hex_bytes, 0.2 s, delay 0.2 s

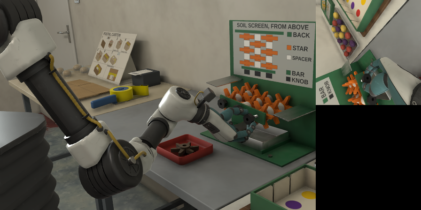R 223 363 959, 82 0 57, 29 86 -41, 23, tips 15 26 124, 24 65 125, 6 65 125, -10 43 56, -22 42 51. Base. Camera 480, -2 30 95, 100 8 0

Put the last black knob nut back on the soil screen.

8027FF83B80480281FE97800800800800800800800800800800800800800800800800800800
